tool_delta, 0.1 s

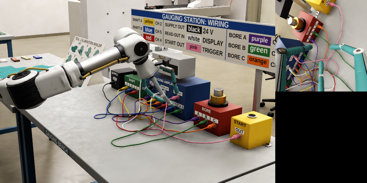R 115 435 1385, 51 79 34, -67 61 -42, 60, tips 0 -36 200, 32 18 199, -31 18 200. Base. Camera 1447, 0 28 96, 100 1 0

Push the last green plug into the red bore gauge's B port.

done
